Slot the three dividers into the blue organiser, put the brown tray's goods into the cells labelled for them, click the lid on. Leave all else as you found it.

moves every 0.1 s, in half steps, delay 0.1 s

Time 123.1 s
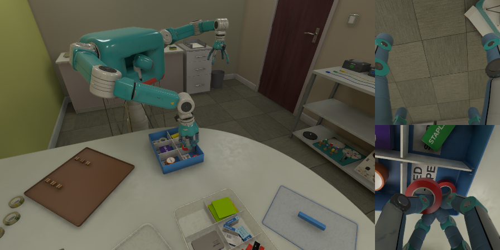C534 R508640416515599497597485481004t500486622i511500622m500503621r489500622e432563411 L556590578501600500443501418126t500573623i573500623m500427623r427500623e522550642

R500538502i488499494m501495497r511499494
R500534502t500510495i488498494m501495497r511498494
R498526500i488498494m501495497r511498494
R498518500t500507497i491499496m501497499r509499496
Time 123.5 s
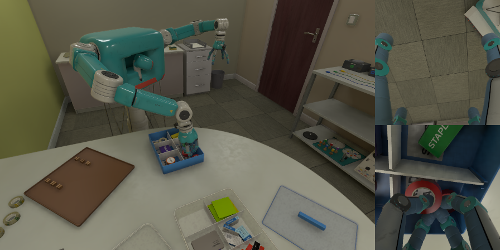C534 R508650416517598497597482482004t500486622i511500623m500503621r489500622e433568412 L556590578501600500443501418126t500573623i573500623m500427623r427500623e522550642

R498514500t500502499i497500499m500499500r503500499
R498510500t500499500i501500500m500501500r499500500
R498506500t500498500i502500500m500502500r498500500
Rt500497499i503500499m500503499r497500499
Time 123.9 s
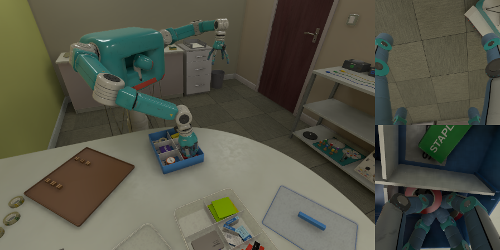C534 R508653416517598497597482482005t500484623i512500623m500503621r488500623e433570412 L556590578501600500443501418126t500573623i573500623m500427623r427500623e522550642

Rm500503500
Ri502500500
Rr499500500
hold
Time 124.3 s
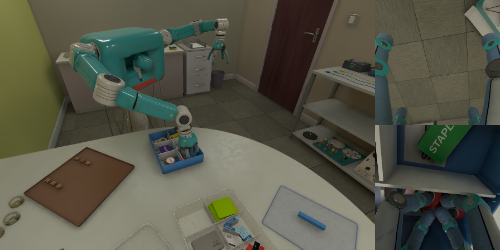C534 R508653416517598497597482481011t500482622i515500622m500506621r486500622e433570412 L556590578501600500443501418126t500573623i573500623m500427623r427500623e522550642

R498492500
R498474500t500500501
R500454500i501500500m500506501r498500501
R500436500500500502500t500502501i502500500m500509501
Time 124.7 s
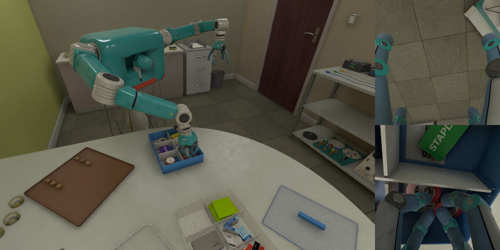C534 R508649416517598497597482481012t500481622i515500623m500507621r485500622e432567411 L556590578501600500443501418126t500573623i573500623m500427623r427500623e522550642

R500420502501500508500m500509502r497500501
R502400502503500516500m500507501e513446506
R502390500504500522500m500504501e525442516
R500406500504500520500e521454517
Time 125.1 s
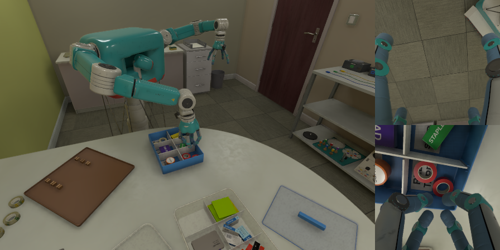C534 R508632416509600498598490481019t500483623i517500623m500515623r483500623e433560411 L556590578501600500443501418126t500573623i573500623m500427623r427500623e522550642

R500432502502500514500t500499500e519472515
R498466502501500508500e514488510
R500486500m500501500
R498498500
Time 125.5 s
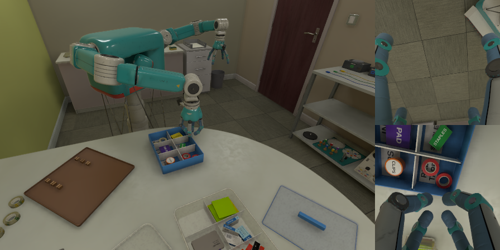C534 R508620416500600500598500481021t500483623i517500623m500517623r483500623e437552414 L556590578501600500443501418126t500573623i573500623m500427623r427500623e522550642

hold
B500500501
B500500507
B500500519
B500500535
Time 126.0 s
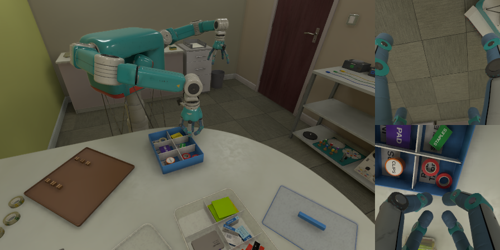C534 R509620417500600500598500482021t500482623i517500623m500517623r483500623e439552414 L556590580501600500444501417126t500573623i573500623m500427623r427500623e520550643

R499496504 L497496505 B500501547
L499498504 B500503557
R502498502 B500505565
R502498502 L500498502500498500500 B500506571
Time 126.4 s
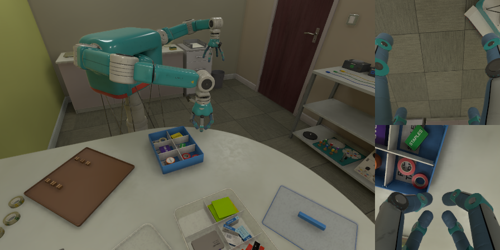C534 R525620431500600500600500497021t500482623i517500623m500517623r483500623e458552418 L547590599501600500456501410126t500573623i573500623m500427623r427500623e500550657

B500509572
R500498500 B500511571
B501514569
B500516561
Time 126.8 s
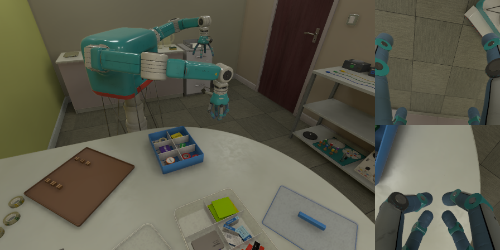C534 R545620455500600500598500519021t500482623i517500623m500517623r483500623e483552428 L530590624501600500478501402126t500573623i573500623m500427623r427500623e471550671

B500518552
B499521543
L500498500 B499522532
R500498498 B499524520
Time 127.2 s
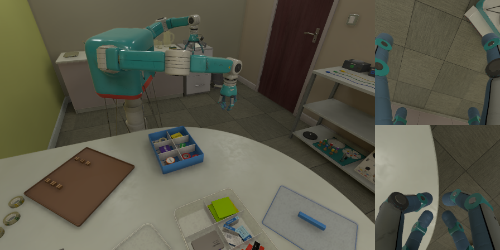C534 R557620474500600500594500533021t500482623i517500623m500517623r483500623e498552436 L516590638501600500493500400126t500573623i573500623m500427623r427500623e453550675

hold
R498496498 B502526499
L500496498500502500500 B509526496
R500498500 B518526485
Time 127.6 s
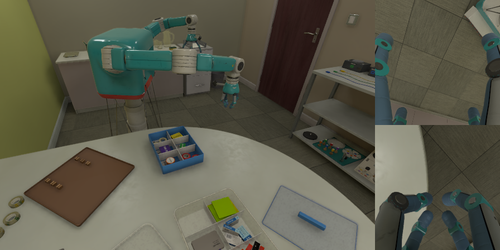C534 R561620481501600500592499539022t500482623i517500623m500517623r483500623e505552440 L511590642501600501498501400126t500573623i573500623m500427623r427500623e449550676

B526526476
B533525473
B541524469
R498498500 B547522465
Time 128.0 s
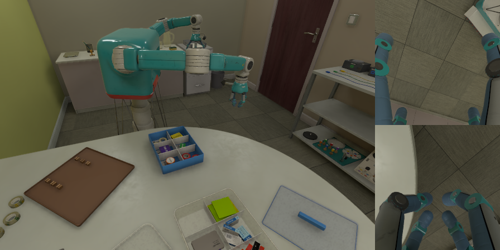C534 R575620480500600500592499539022t500482623i517500623m500517623r483500623e520552439 L525590642501600501498501400126t500573623i573500623m500427623r427500623e465550676

L504500499 B553521462
L500498498 B558519460
B562517459
B565515459
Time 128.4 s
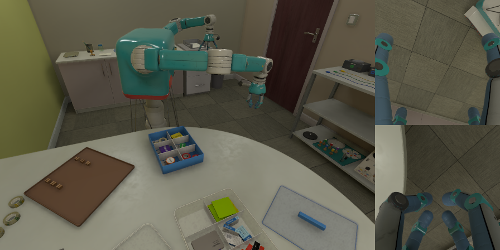C534 R595620477500600500593500537022t500482623i517500623m500517623r483500623e536552437 L550590640501600501496501400126t500573623i573500623m500427623r427500623e487550675

R500498498 B567513459
B569510459
B570508459
B568506458
